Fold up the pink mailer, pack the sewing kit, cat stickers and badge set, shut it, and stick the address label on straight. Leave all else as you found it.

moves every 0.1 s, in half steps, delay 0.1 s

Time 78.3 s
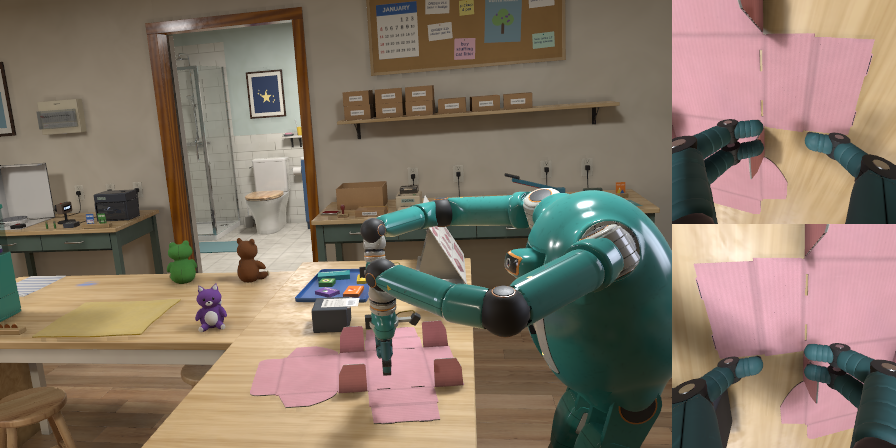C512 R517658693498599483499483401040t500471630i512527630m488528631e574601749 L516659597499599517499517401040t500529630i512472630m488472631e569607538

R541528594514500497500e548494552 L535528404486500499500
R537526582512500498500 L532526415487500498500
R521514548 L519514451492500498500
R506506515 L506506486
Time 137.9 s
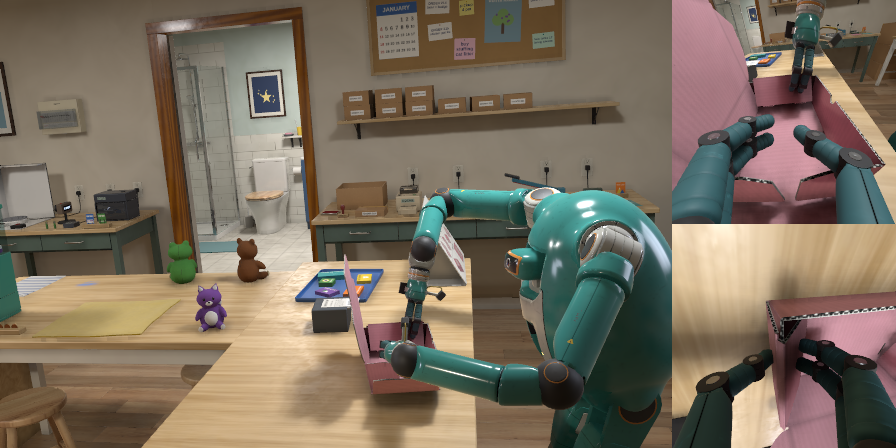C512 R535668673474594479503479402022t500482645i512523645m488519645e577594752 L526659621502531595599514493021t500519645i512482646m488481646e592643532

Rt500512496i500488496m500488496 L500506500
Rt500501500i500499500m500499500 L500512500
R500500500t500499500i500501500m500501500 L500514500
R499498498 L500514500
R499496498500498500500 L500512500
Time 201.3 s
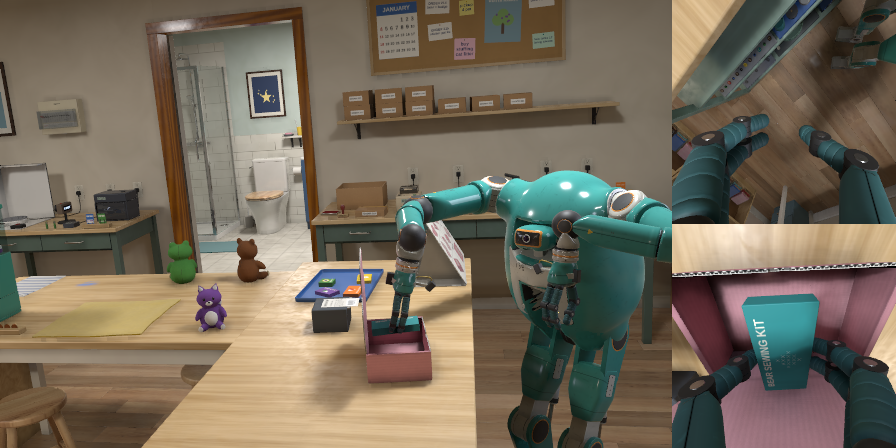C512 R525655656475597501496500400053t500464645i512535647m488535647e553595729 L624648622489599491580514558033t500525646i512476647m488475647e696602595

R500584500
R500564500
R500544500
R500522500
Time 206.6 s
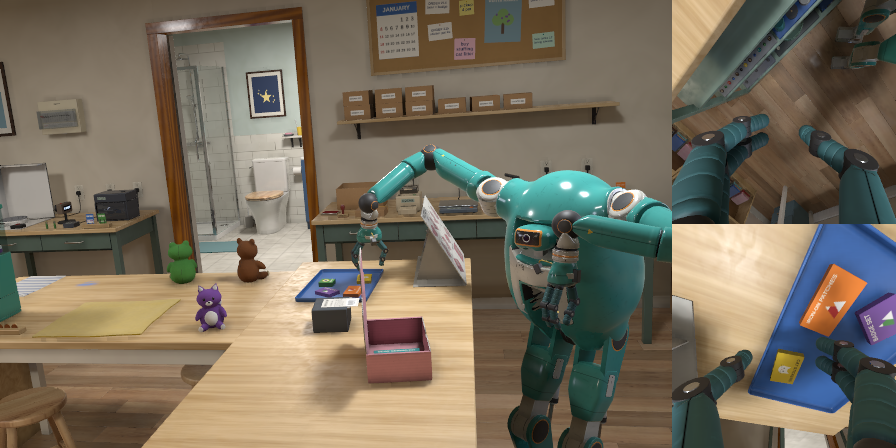C512 R516657820496598518402499482070t500456646i512543647m488543646e580568836 L624648622489599491580514558033t500525646i512476647m488475647e696602595

R482506607499532498500
R483508597500528500500
R489504560501518502500
R497500520
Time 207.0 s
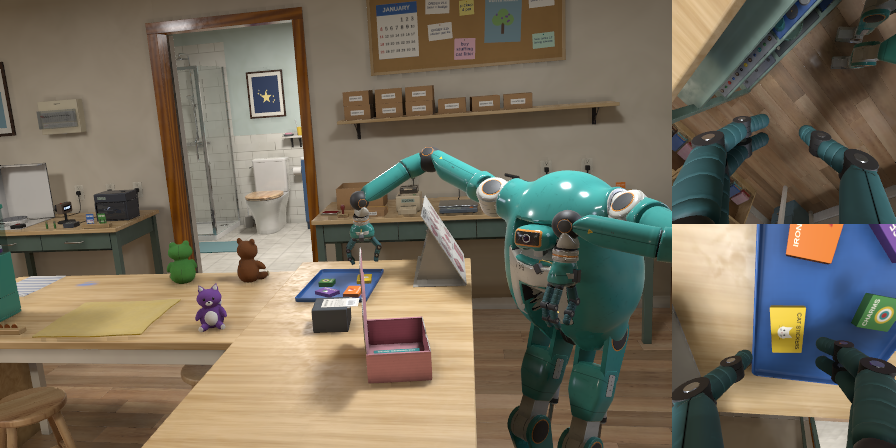C512 R512658843501598517400500506070t500456646i512543647m488543646e579569836 L624647622489599491580514558033t500525646i512476647m488475647e696602595

R501500502
hold
hold
hold
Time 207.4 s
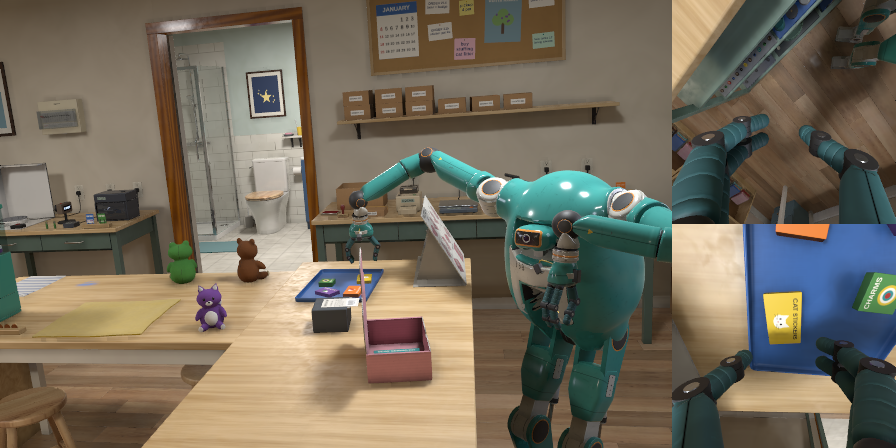C512 R512658846501598518400499508070t500456646i512543647m488543646e578569836 L624648622489599491580514558033t500525646i512476647m488475647e696602595

R499528498t500502500i500498500m500498500
R498556496t500506500i500496500m500495500
R498562496499498498500t500502500i500499500m500498500
R499552498t500499500m500501500
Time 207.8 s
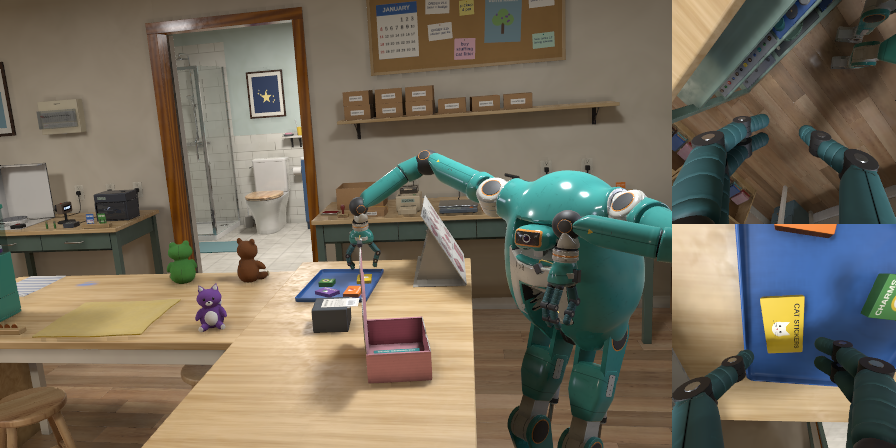C512 R511666845501598518400500508065t500459646i512541647m488541646e576571835 L624648622489599491580514558033t500525646i512476647m488475647e696602595

R500546500m500502500
R502542499
R502526499
hold
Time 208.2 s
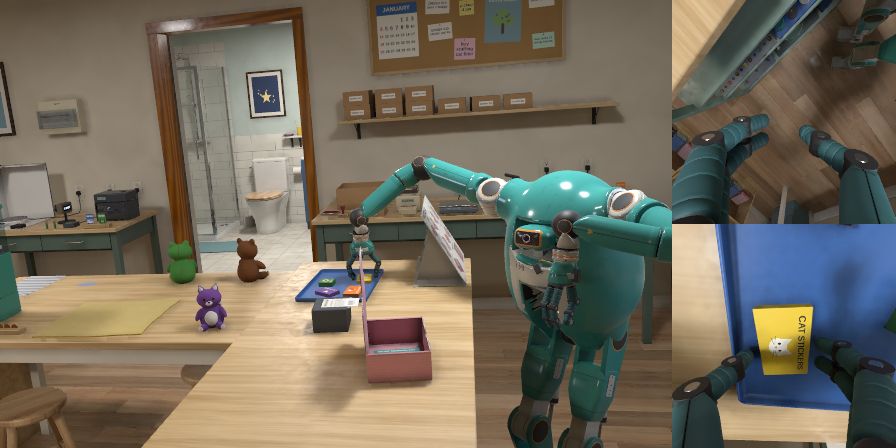C512 R511675845501598517400500507067t500457646i512541646m488542646e572576833 L624648622489599491580514558033t500525646i512476647m488475647e696602595

Ri500501500
R500504500i500501500
Rt500504500i500496500m500496500
Ri500495500m500495500
Rt500505499m500495500
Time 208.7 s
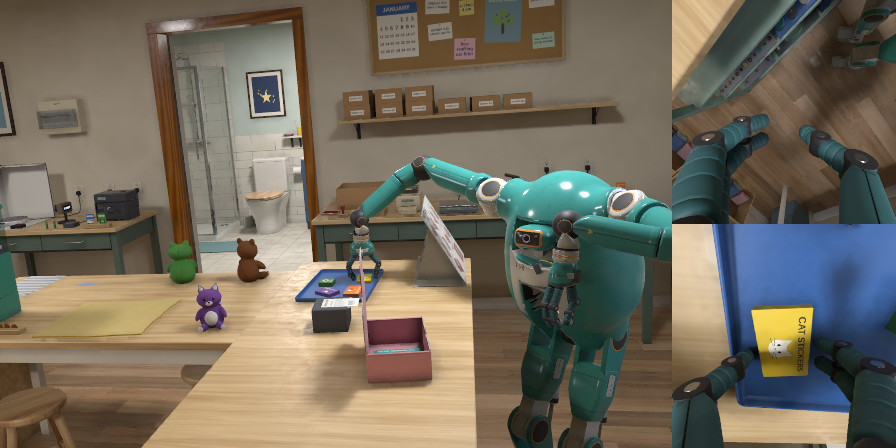C512 R511675845501598517400499507067t500457646i512541646m488542646e572576833 L624648622489599491580514558033t500525646i512476647m488475647e696602595

Rt500505499i500495500m500495500
Rt500505500m500495500
Rt500505500i500495500m500495500
Rt500504500i500500501m500495500
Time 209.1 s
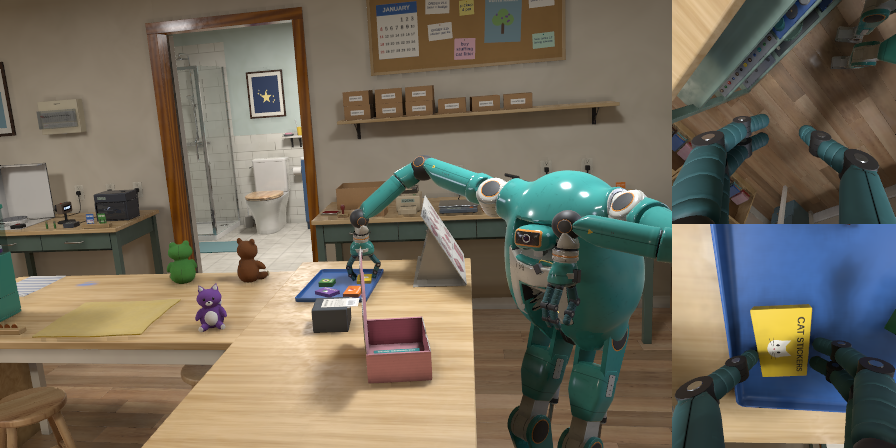C512 R511676845500598517400499508057t500464645i512539646m488535647e572576833 L624648622489599491580514558033t500525646i512476647m488475647e696602595

Rt500501500i500499501m500499500
Rt500505499i500495500m500495499
Rt500510498i500492499m500492498
R500496500t500511498i500491499m500491498
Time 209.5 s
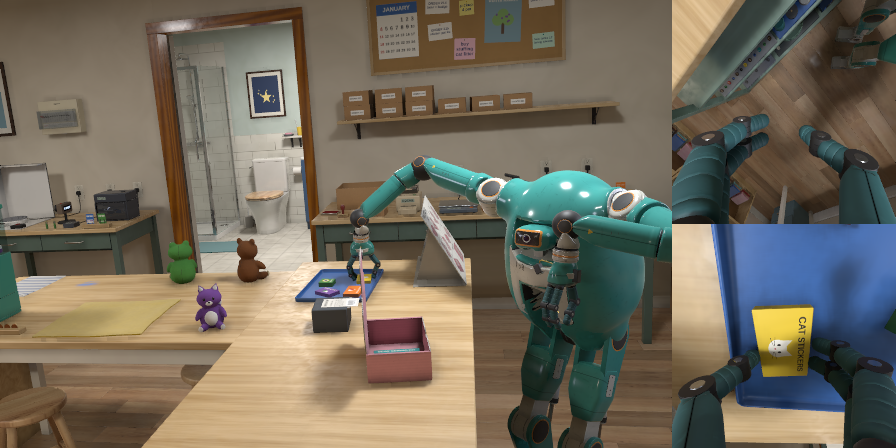C512 R511675845500598517400499508053t500466645i512538646m488534647e572576833 L624648622489599491580514558033t500525646i512476647m488475647e696602595

R502464499t500511498i500492499m500489498
R500428496t500511498i500493500
R506420477502494499500
R510434450500486500500
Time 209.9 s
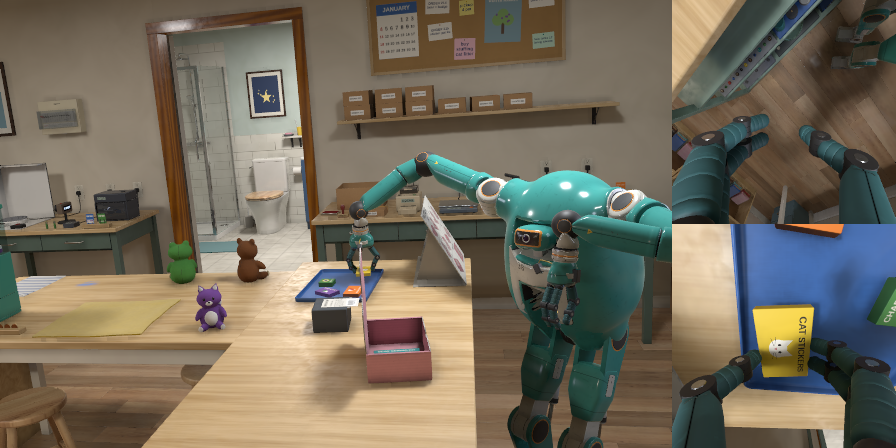C512 R511666844501598518400500507050t500467645i512535646m488534646e575573834 L624647622489599491580514558033t500525646i512476647m488475647e696602595

R513456421500476500500
R516476401500470500500
R519488390500466500500
R520494388499466498500
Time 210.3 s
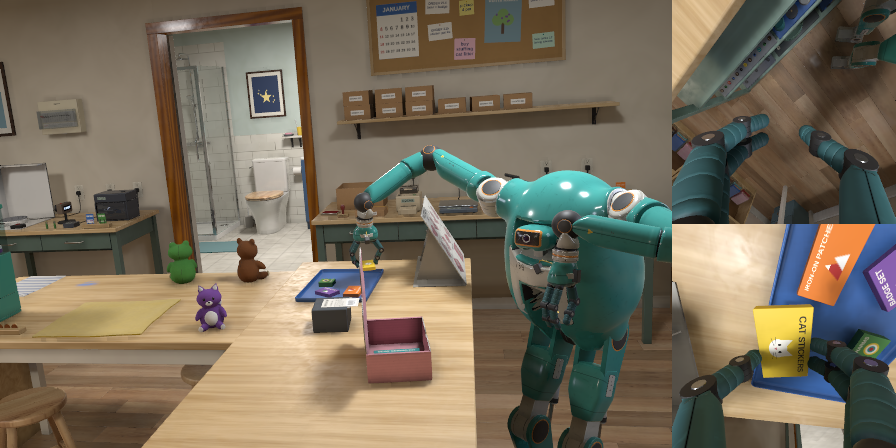C512 R514658826497598518401499488050t500467645i512535646m488534646e580568836 L624648622489599491580514558033t500525646i512476647m488475647e696602595

R518496389499466498500
R518496389500468500500
R520494388500468500500
R520494388499466498500
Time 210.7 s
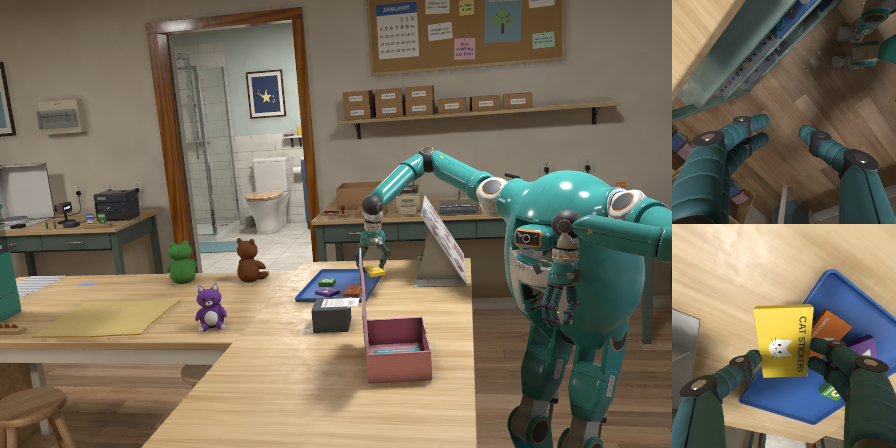C512 R519656801493598517407499464050t500467645i512535646m488534646e577569834 L624648622489599491580514558033t500525646i512476647m488475647e696602595

R518496389499466498500
R519496390500468500500
R520496388500466500500e447526460
R518494389500466500500
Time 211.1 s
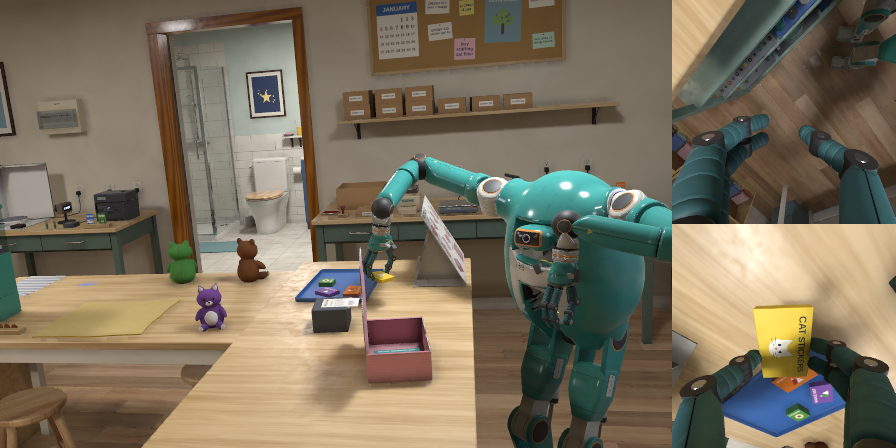C512 R523655777489598515419500441050t500467645i512535646m488534646e568574829 L624648622489599491580514558033t500525646i512476647m488475647e696602595

R518492389498466501500
R520498388499468498500
R519496386499468498500
R518494389500466500500e448522423
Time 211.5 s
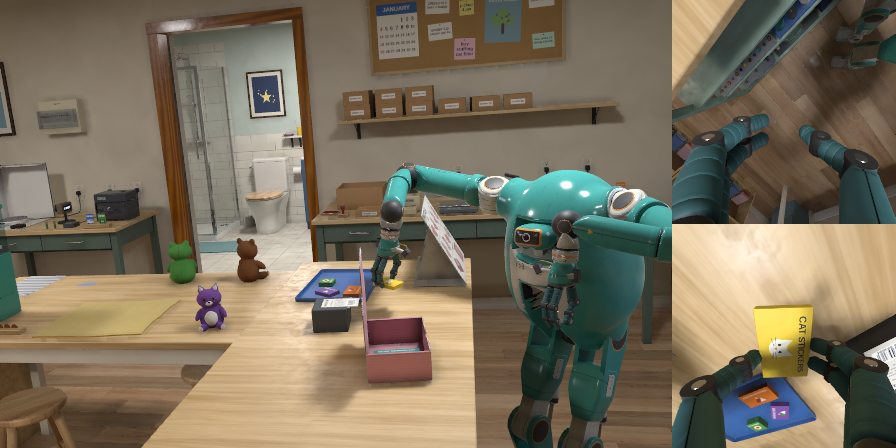C512 R527654752486598511436500423050t500467645i512535646m488534646e556580818 L624648622490599491580514558033t500525646i512476647m488475647e696602595

R517494387498466501500
R515496388498466501500
R511496388498468501500
R506498388500468500500
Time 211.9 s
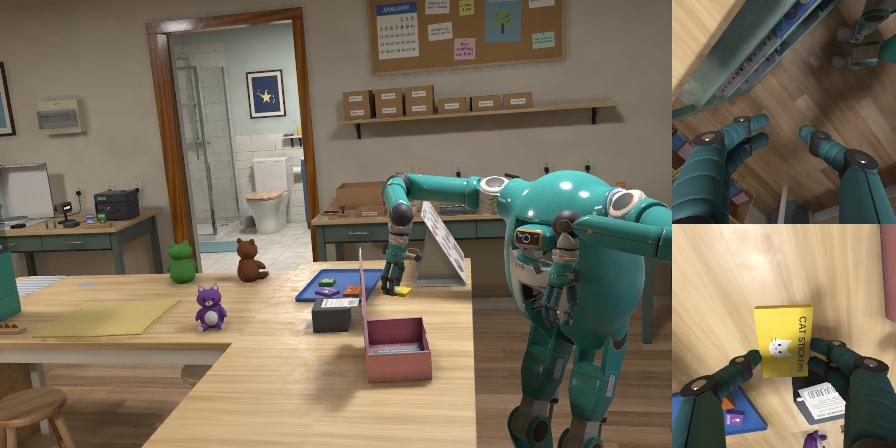C512 R530653728483598507458499409050t500467645i512535646m488534646e546585800 L624647622489599491580514558033t500525646i512476647m488475647e696602595

R504500387500470500500
R500502385500472500500
R495504387500474500500e490510396
R491504389498474501500e499506399
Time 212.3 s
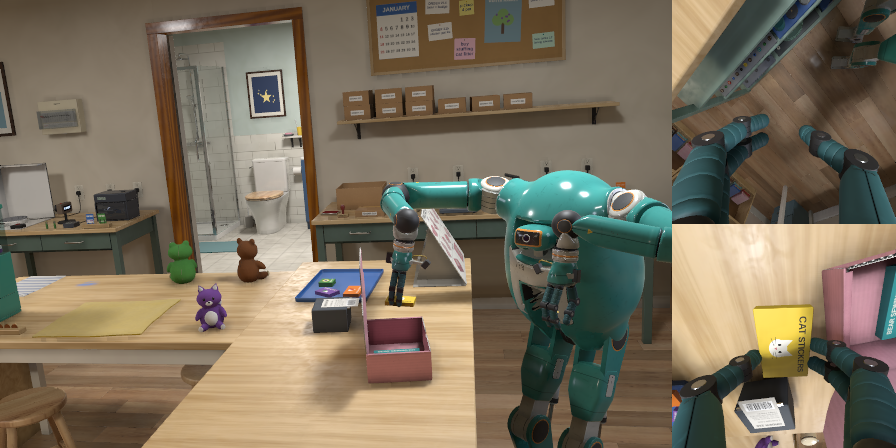C512 R531653703483598504478500402050t500467645i512535646m488534646e541590778 L624648622489599491580514558033t500525646i512476647m488475647e696602595

R488502387498474501500
R485500386498478501500
R480502389498486501500
R474502391
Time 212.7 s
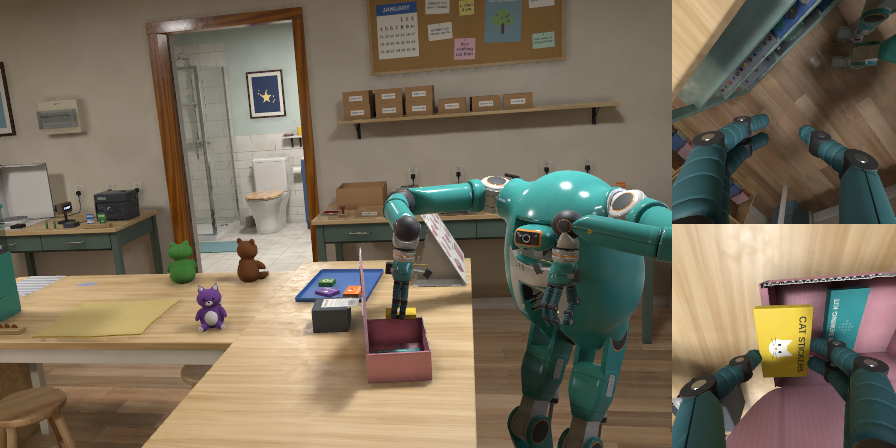C512 R528654679482598501495500400050t500467645i512535646m488534646e542592755 L624648622489599491580514558033t500525646i512476647m488475647e696602595

R472500400
R472500408
R480500436
R490500473
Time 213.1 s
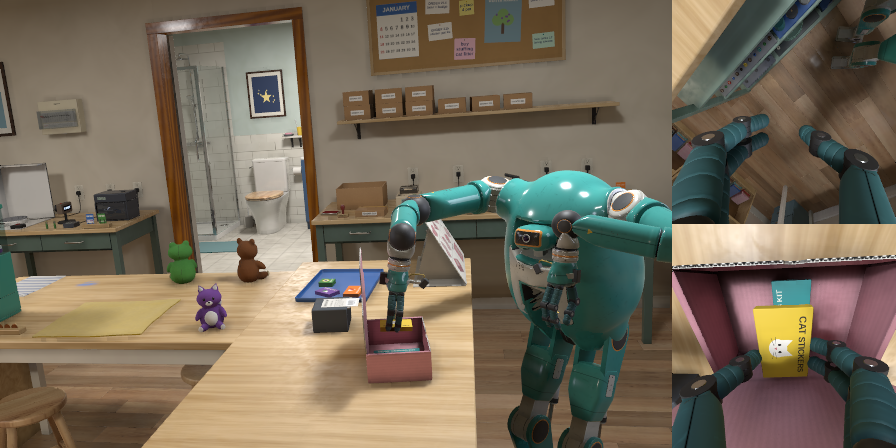C512 R523654658482598501497500400050t500467645i512535646m488534646e551594732 L624648622489599491580514558033t500525646i512476647m488475647e696602595

hold
hold
hold
hold
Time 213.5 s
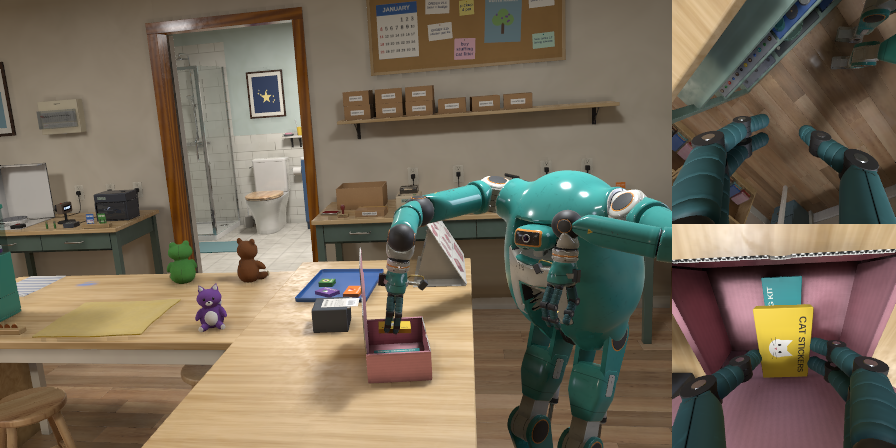C512 R522654656482598500496500400050t500467645i512535646m488534646e553594728 L624647622489599491580514558033t500525646i512476647m488475647e696602595

R499530498
R500560500
R501568502502500499500
R498556501
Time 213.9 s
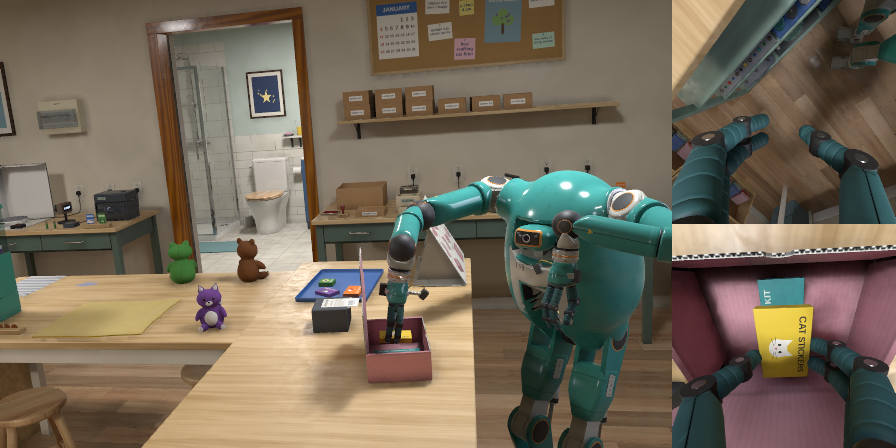C512 R522660656482598500497500400050t500467645i512535646m488534646e554598727 L624648622489599491580514558033t500525646i512476647m488475647e696602595

R500546500
R502534499e504512495
R500520500
hold
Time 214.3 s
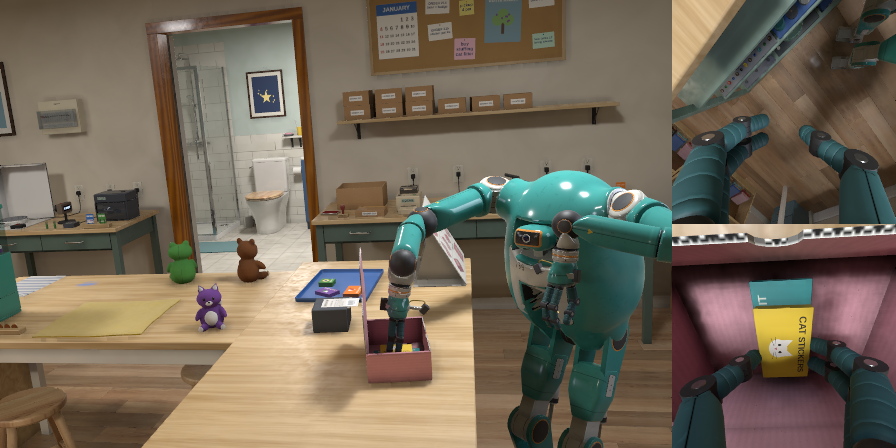C512 R522670656482598501496500400050t500467645i512535646m488534646e555603726 L624648622489599491580514558033t500525646i512476647m488475647e696602595

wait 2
Rt500505499i500497499m500495499
Rt500499500i500499500m500499500
Rt500498500i500502500m500502500
Rt500498500i500503500m500503500
Rt500497500i500504500m500504500
Rt500492500i500507500m500507500
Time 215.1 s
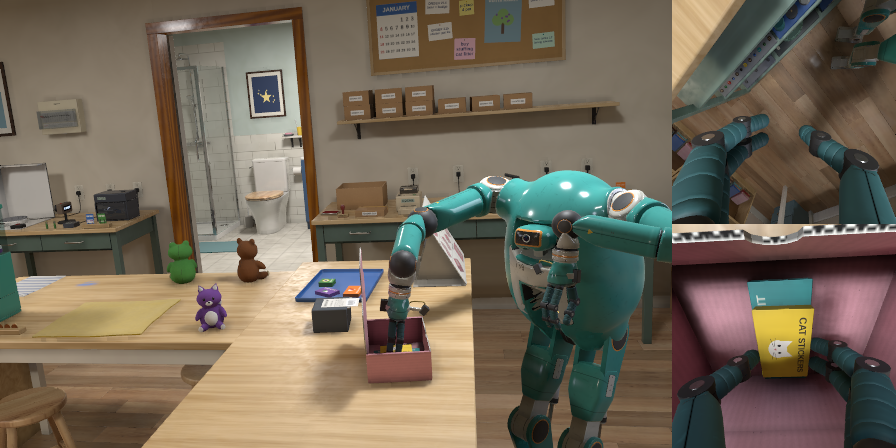C512 R522671656482598501496500400054t500465645i512536646m488536646e555603726 L624648622489599491580514558033t500525646i512476647m488475647e696602595

Rt500493500i500505500m500505500
hold
hold
hold
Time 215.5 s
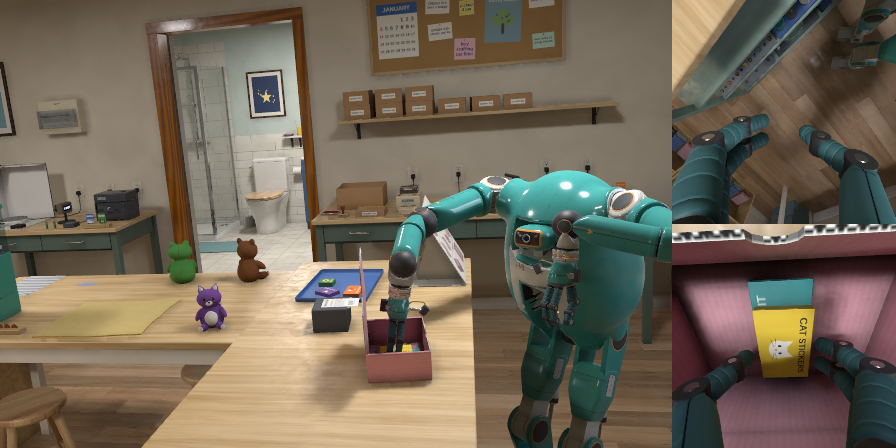C512 R522671656482598501496500400067t500458645i512542646m488541646e555603726 L624648622489599491580514558033t500525646i512476647m488475647e696602595

R500478500
R503440501
R508416511
R514418531
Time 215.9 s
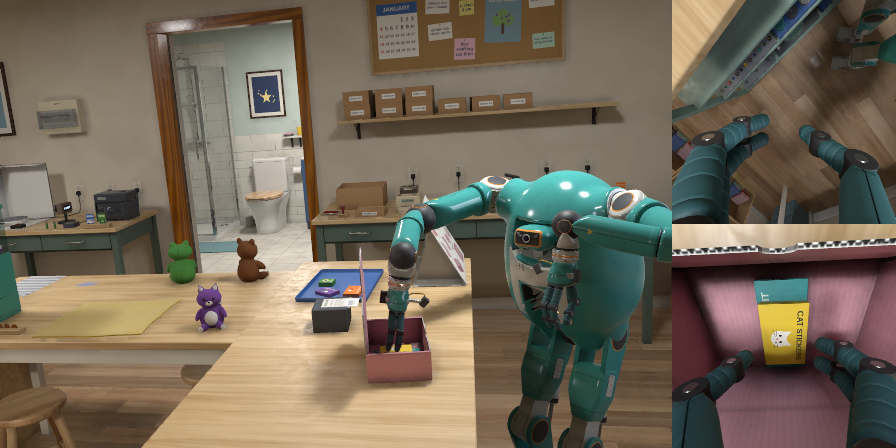C512 R522663656482598501496500400067t500457645i512542646m488541646e554600727 L624648622489599491580514558033t500525646i512476647m488475647e696602595

R517442559
R521470586e456474596
R523490603e458482608
R523498608502504499500e468488607
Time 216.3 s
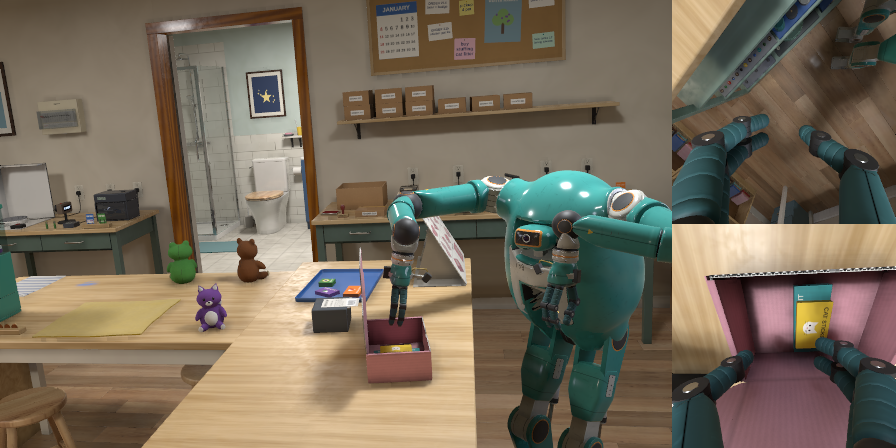C512 R526652671481598500497500400067t500457645i512542646m488541646e546593742 L624648622489599491580514558033t500525646i512476647m488475647e696602595

R519498610502506499500e479490606
R514496608501508497500e487488604
R510498608501512497500
R508500609501514497500
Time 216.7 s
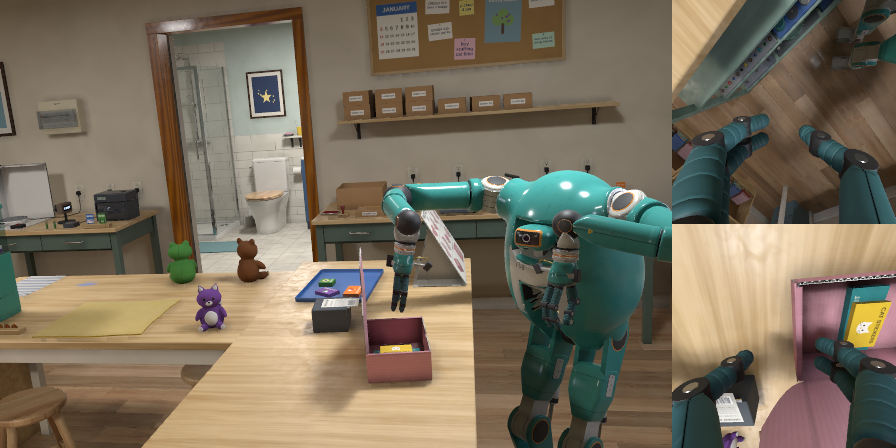C512 R530652694481598501492500400067t500457645i512542646m488541646e541590765 L624648622489599491580514558033t500525646i512476647m488475647e696602595

R501498608500512500500
R492500608502512499500
R481502605502514499500
R470504602502516499500
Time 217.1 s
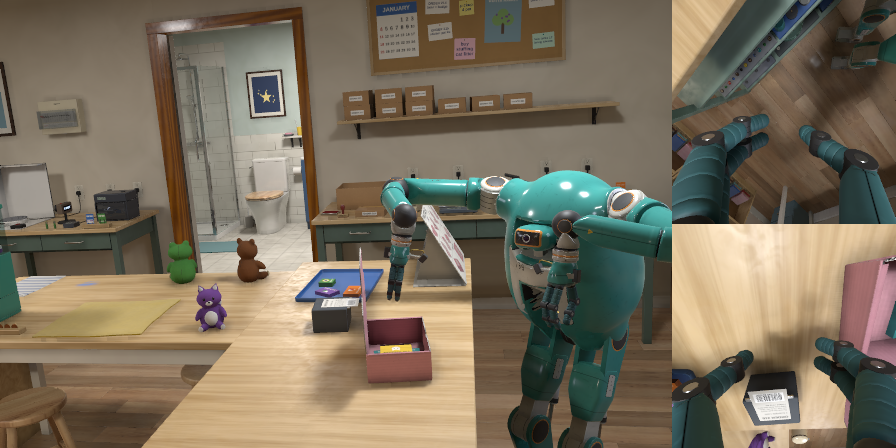C512 R529651718482598503482500402067t500457645i512542646m488541646e542587788 L624648622489599491580514558033t500525646i512476647m488475647e696602595

R462506599501518497500
R455506594499518498500
R447506592500518500500e532478560
R446508590501516502500
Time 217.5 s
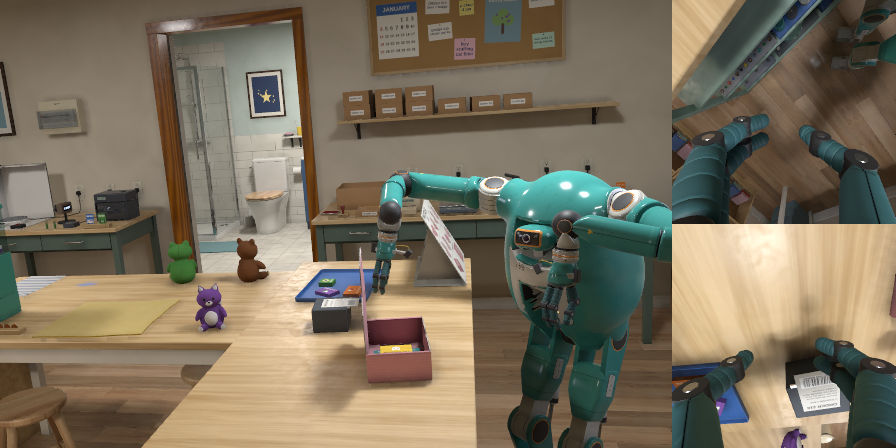C512 R521653739483598505470499405067t500457645i512542646m488541646e548585806 L624648622489599491580514558033t500525646i512476647m488475647e696602595

R444508591500518500500
R444508591502518499500
R441506590500516500500
R443508589500516500500
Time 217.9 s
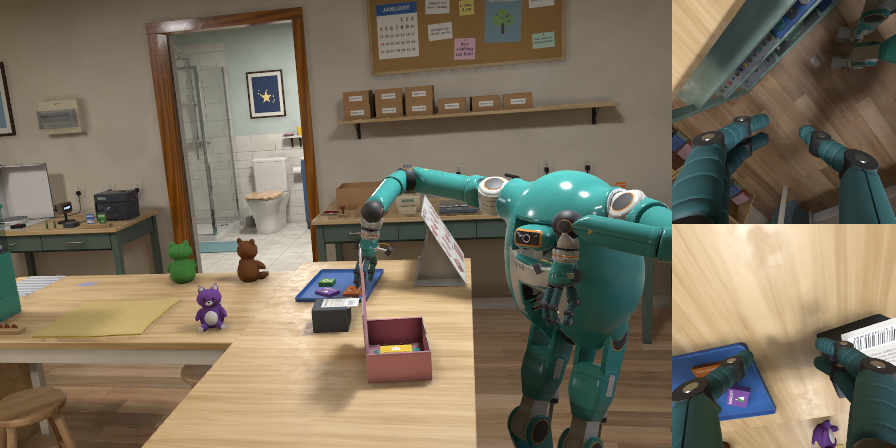C512 R508654759484598508457500409067t500457645i512542646m488541646e555581816 L624648622489599491580514558033t500525646i512476647m488475647e696602595

R443508589500518500500
R445508588501518502500
R445508588501518502500
R443508589500518500500
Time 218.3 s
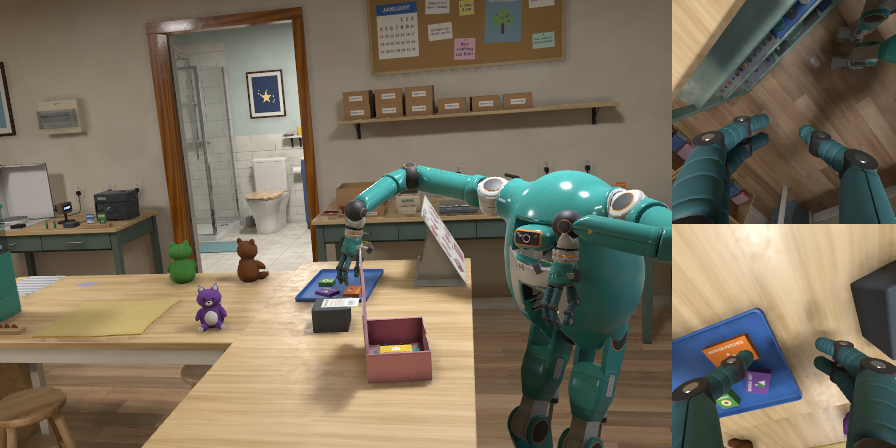C512 R497656776485598509447500415067t500457645i512542646m488541646e558581821 L624648622489599491580514558033t500525646i512476647m488475647e696602595

R443508589500516500500
R443508589503516501500
R444508586501518502500e486512487
R443508589500518500500e483516480
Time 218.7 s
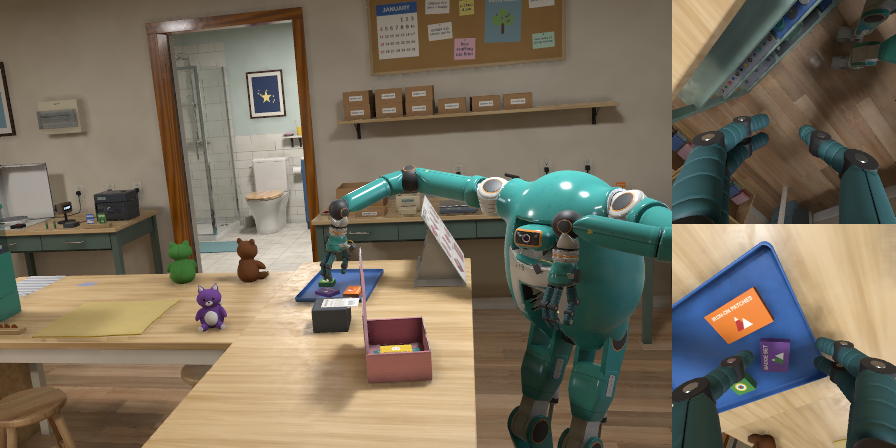C512 R483658798487598512436500423067t500457645i512542646m488541646e558583821 L624648622489599491580514558033t500525646i512476647m488475647e696602595

R457504568500512500500
R479502534501506502500
hold
hold
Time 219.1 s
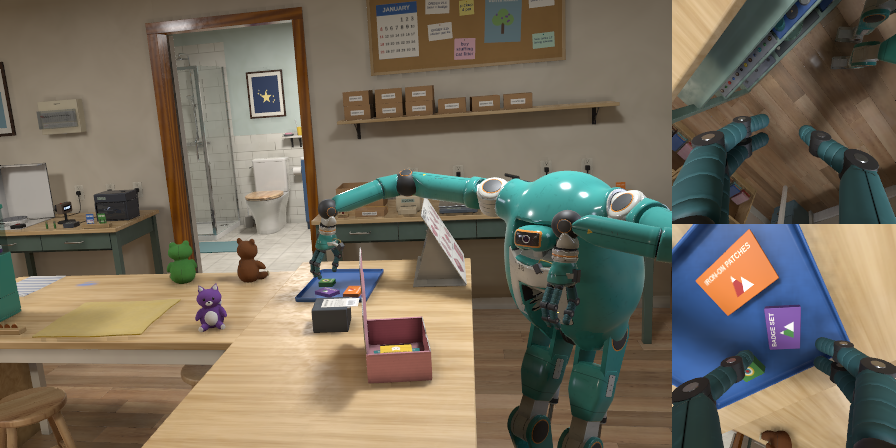C512 R476658809488599512430500429067t500457645i512542646m488541646e555586818 L624647622489599491580514558033t500525646i512476647m488475647e696602594

hold
R500530500
R497558499
R499564498
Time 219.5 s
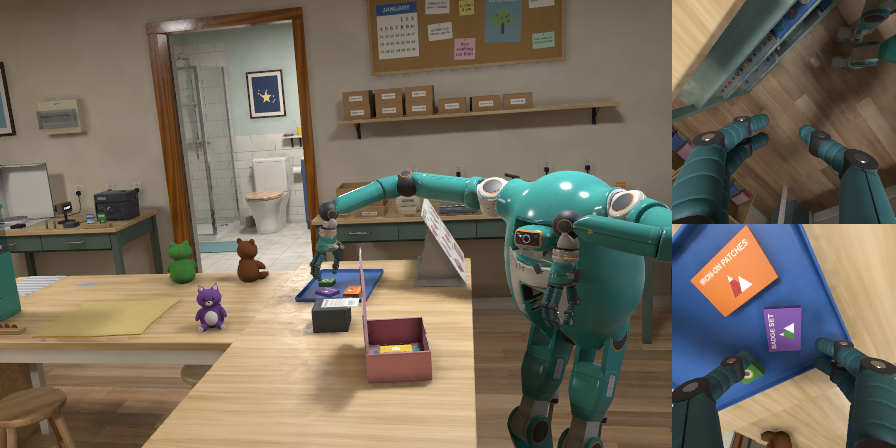C512 R476660809487598512430500429067t500457645i512542646m488541646e555587818 L624647622489599491580514558033t500525646i512476647m488475647e696602594

R500550500
R501546502
R500542500
R500526500
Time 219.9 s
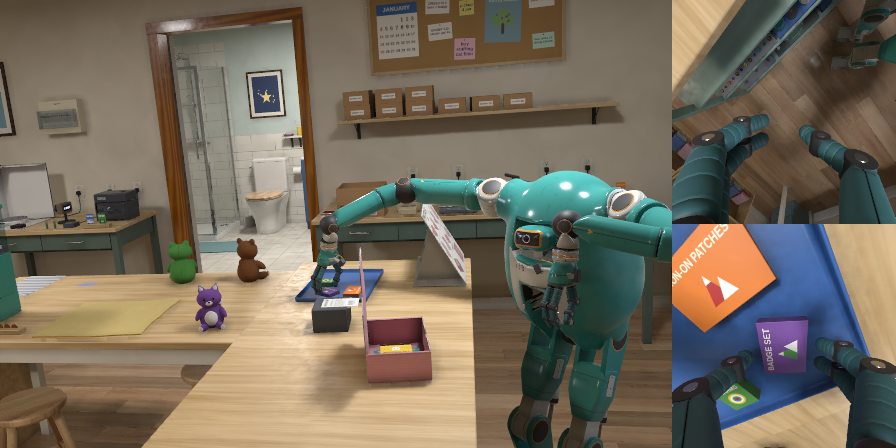C512 R476674809487598513430500429067t500457645i512542646m488541646e553592816 L624648622489599491580514558033t500525646i512476647m488475647e696602594

hold
hold
Ri500500501
Rt500504500i500496501m500496500
Rt500505500i500495500m500495500
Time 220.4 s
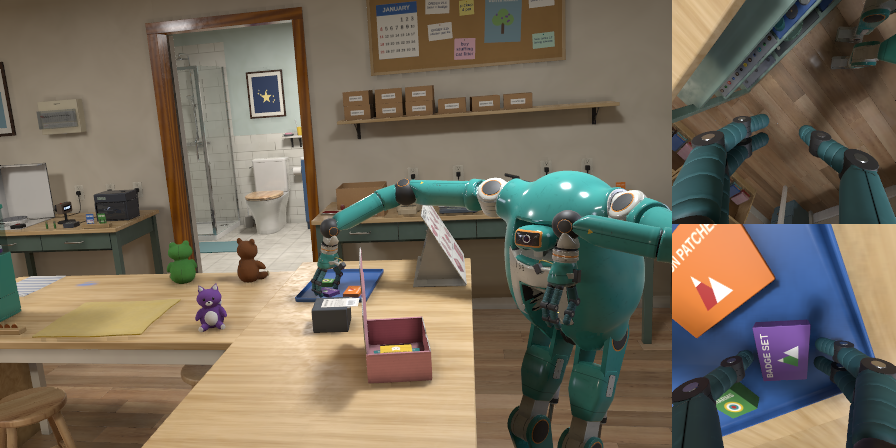C512 R476675809487598512430499429067t500457645i512542646m488541646e553594815 L624648622489599491580514558033t500525646i512476647m488475647e696602594

Rt500505500i500495500m500495500
Rt500505500i500495500m500495500
Rt500505500i500495500m500495500
Rt500505500m500495500
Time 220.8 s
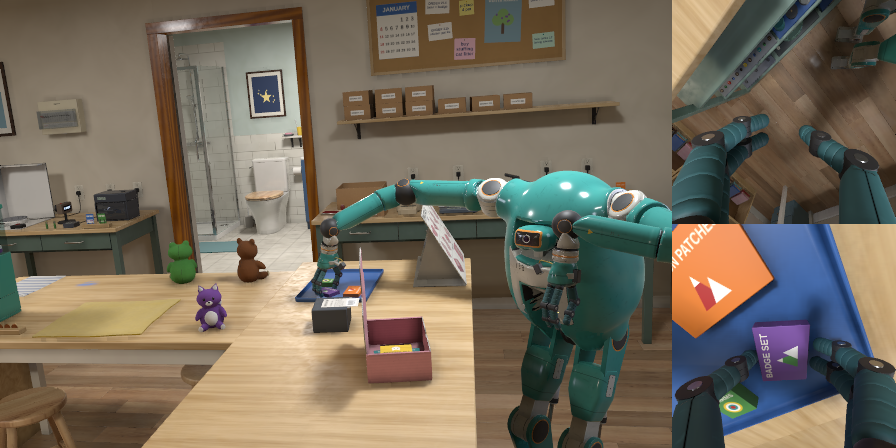C512 R476675809486598512430499429057t500463645i512539646m488535646e553594815 L624648622489599491580514558033t500525646i512476647m488475647e696602594

Rt500501500i500495500m500495500
Rt500499500i500495500m500501500
Rm500501500
Ri500495500
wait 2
Ri500496500
hold
Rt500502500i500499500m500499500
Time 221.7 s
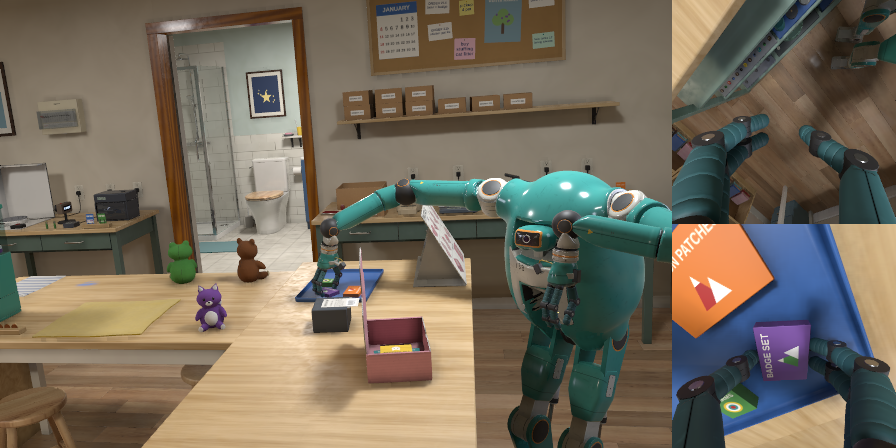C512 R476675809487598512430499429054t500464645i512535646m488535646e553594815 L624648622489599491580514558033t500525646i512476647m488475647e696602594

Rt500506499i500496500m500495499
Rt500510498i500493499m500492499
Rt500511498i500491499m500492499
R500496500t500511498i500490499m500491499
R500466500
R503432496
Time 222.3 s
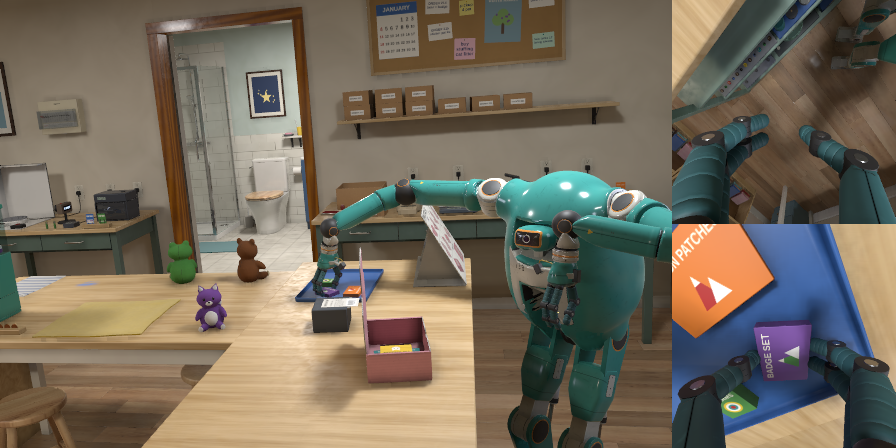C512 R476675809487598512430500429051t500466645i512534646m488534646e553594815 L624648622489599491580514558033t500525646i512476647m488475647e696602594

R511420483500498500500
R523430463500494500500
R540454438502488499500
R551474421502484499500
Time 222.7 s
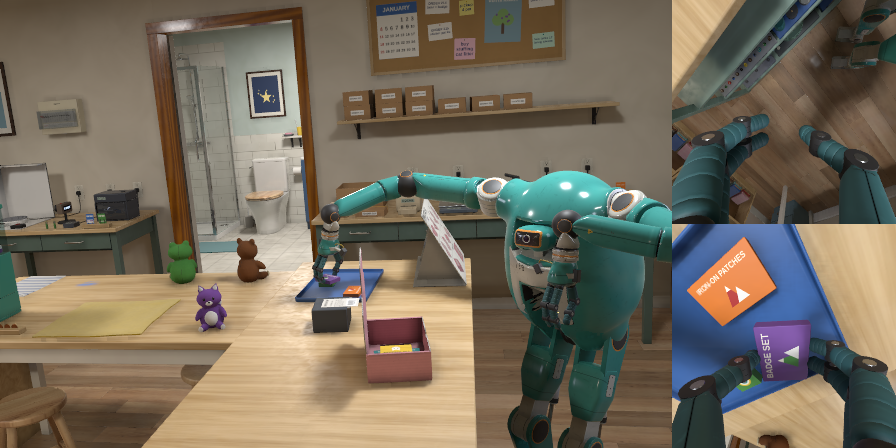C512 R478661805486598512431499427051t500466645i512533646m488533646e556586819 L624647622489599491580514558033t500525646i512476647m488475647e696602594

R557486411499482498500
R557492411499482498500e505482502
R556496409500482500500
R558494408500482500500
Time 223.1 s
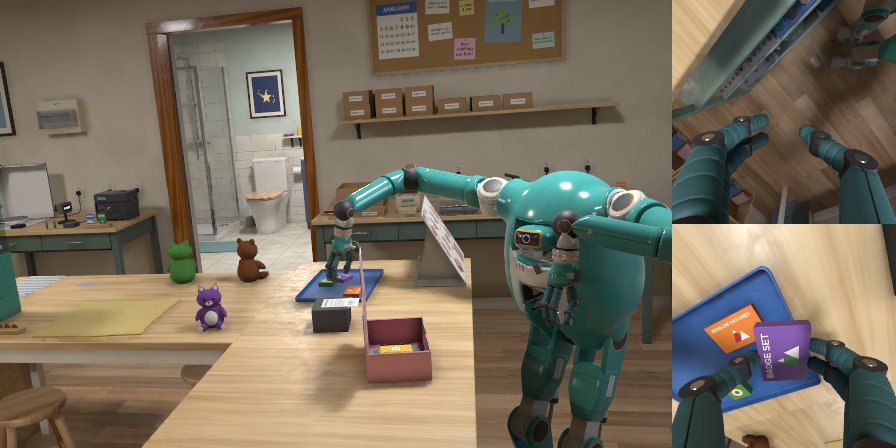C512 R490657787485598511441500419050t500466645i512533646m488533646e558581821 L624648622489599491580514558033t500525646i512476647m488475647e696602594

R561498409499482498500
R557494411499484498500
R556494409499484498500
R558494408499482498500
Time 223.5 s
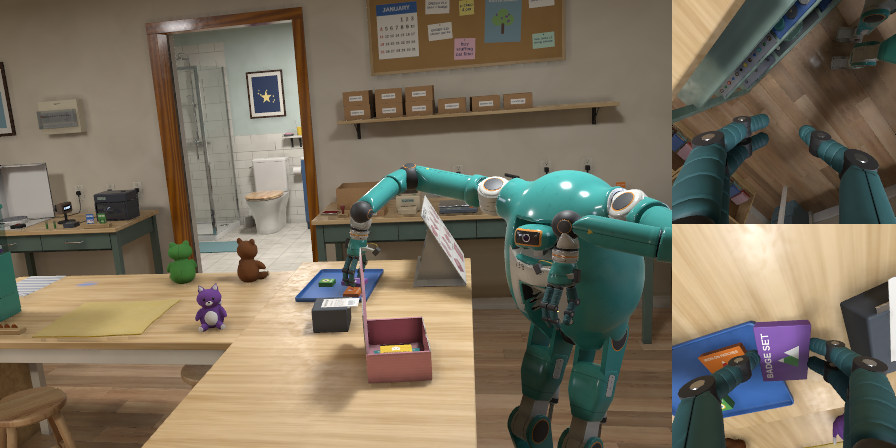C512 R503656767484598509452500412050t500466645i512533646m488533646e557581819 L624648622489599491580514558033t500525646i512476647m488475647e696602595

R557494411500482500500e476506467
R557494411500482500500e473504458
R558494408499482498500
R553490408498484501500
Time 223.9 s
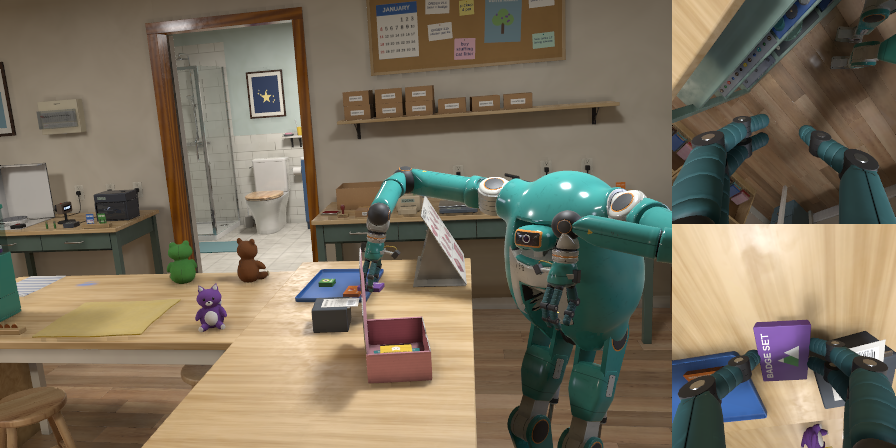C512 R516655747483598507465500406050t500466645i512533646m488533646e552583812 L624648622490599491580513558033t500525646i512476647m488475647e696602594

R551500408500482500500
R545496401500482500500
R537496399499484498500
R527498397499484498500
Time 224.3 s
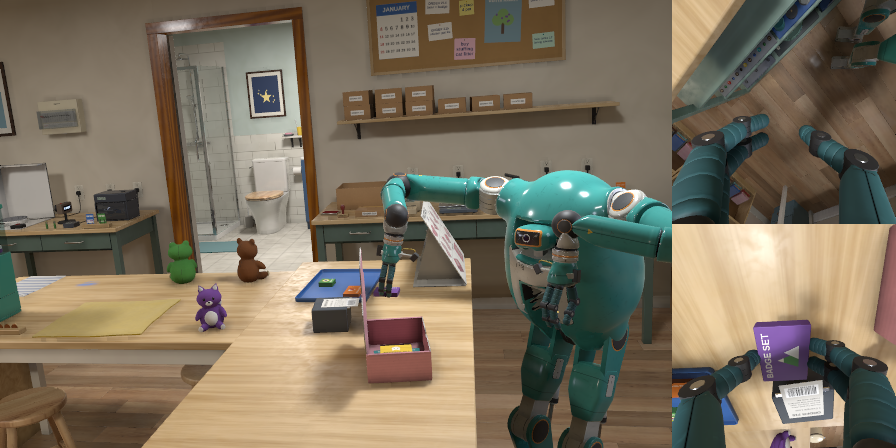C512 R527653727482598504477500403050t500466645i512533646m488533646e545586798 L624648622489599491580514558033t500525646i512476647m488475647e696602595

R516500397500486500500e478510403
R508500392500488500500
R499502392500488500500
R493502393498488501500
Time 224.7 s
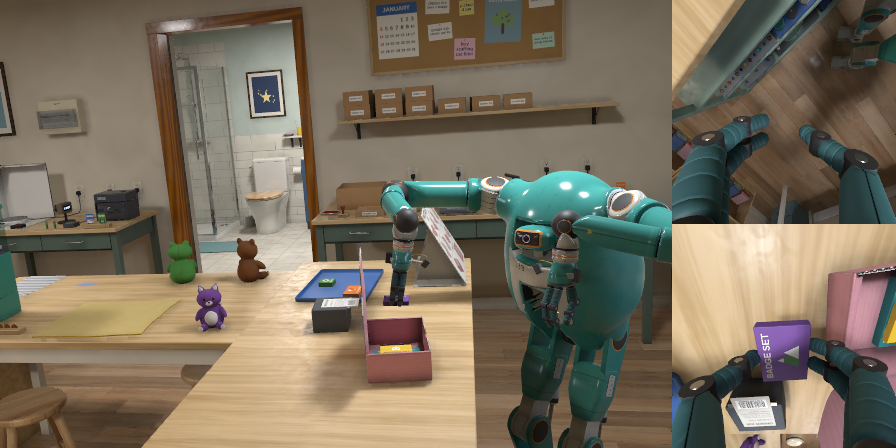C512 R531653704482598503487500401050t500466645i512533646m488533646e540589777 L624648622490599491580514558033t500525646i512476647m488475647e696602594

R490504395498488501500
R488502396500490500500
R487502394
R485502395
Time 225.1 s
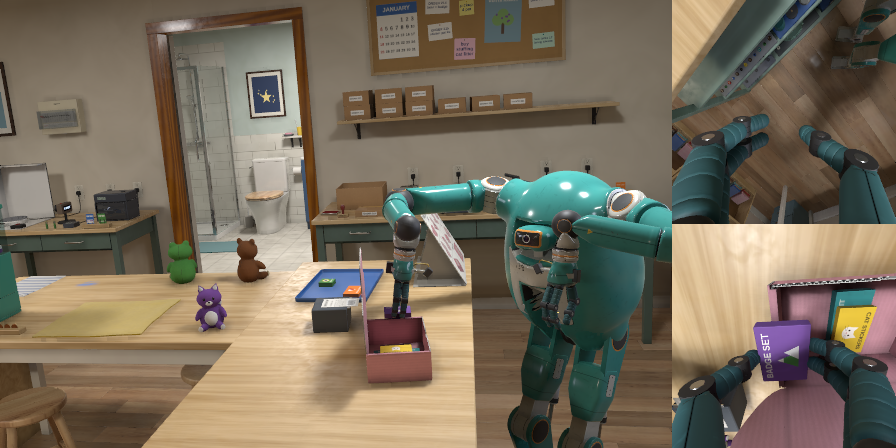C512 R529654684482598501495500400050t500466645i512533646m488533646e542593754 L624647622489599491580514558033t500525646i512476647m488475647e696602594

R482500398
R482498406
R488500439
R496500475
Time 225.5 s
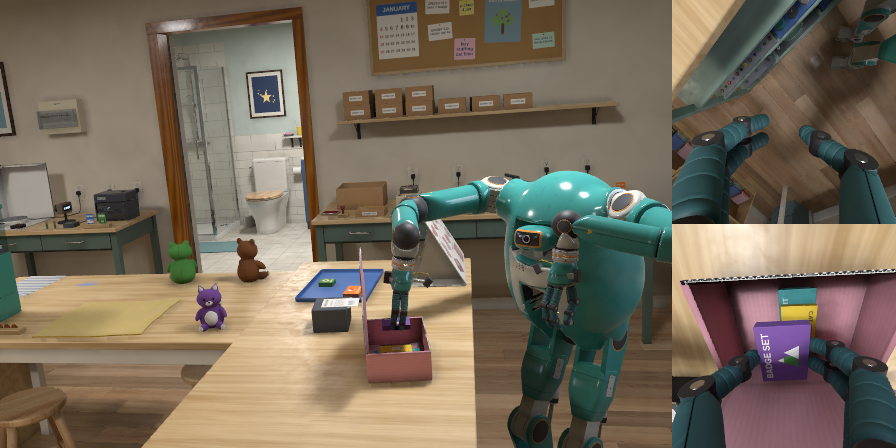C512 R525654659483598502496501400050t500466645i512533646m488533646e551594731 L624648622489599491580514558033t500525646i512476647m488475647e696602594

hold
hold
R498500501498500501500
hold
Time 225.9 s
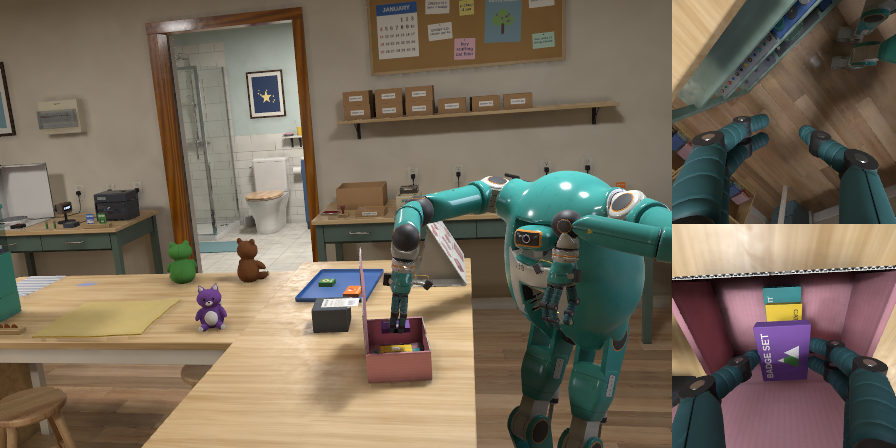C512 R525654656482598501496500400050t500466645i512533646m488533646e553594728 L624647622489599491580514558033t500525646i512476647m488475647e696602594

R500516500
R501550502e505520497
R501570502e506530494
R500560500e504530495
